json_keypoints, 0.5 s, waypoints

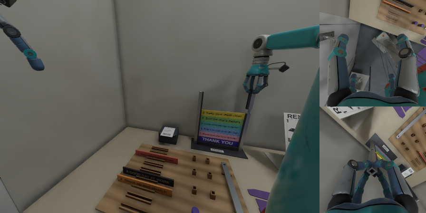R 193 -794 359, -1 2 -100, 90 44 0, 17, tips 0 -14 122, 12 0 122, 0 16 122, -12 0 123. L 418 6 465, 0 0 -100, 0 -100 0, 126, tips 0 73 123, 73 0 123, 0 -73 123, -73 0 123. Base. Head -46 17. Camera 141 -67 453, 66 -68 -30, -72 -70 0
{"right": {"points": [194.3, -796.2, 478.8, 176.5, -802.5, 358.8, 209.9, -786.2, 358.8], "thumb": [0.0, -14.2, 122.0], "index": [12.1, 0.0, 122.4], "middle": [0.0, 16.4, 121.9], "ring": [-11.8, 0.0, 122.7]}, "left": {"points": [418.5, 6.1, 585.4, 418.3, -66.9, 465.3, 418.3, 79.2, 465.4], "thumb": [0.0, 72.7, 123.1], "index": [72.8, 0.0, 123.1], "middle": [0.0, -72.8, 123.1], "ring": [-72.8, 0.0, 123.1]}, "base": [0.0, 0.0, 0.000], "head": [-0.800, 0.302]}

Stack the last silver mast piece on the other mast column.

{"right": {"points": [192.9, -796.1, 462.8, 182.8, -799.7, 342.7, 203.6, -789.0, 342.9], "thumb": [0.0, -2.6, 115.7], "index": [-4.9, 0.0, 112.4], "middle": [0.0, -1.0, 112.8], "ring": [6.2, 0.0, 111.7]}, "left": {"points": [418.3, 5.6, 585.7, 418.2, -67.4, 465.6, 418.1, 78.7, 465.7]}, "base": [0.3, 0.0, 0.000]}
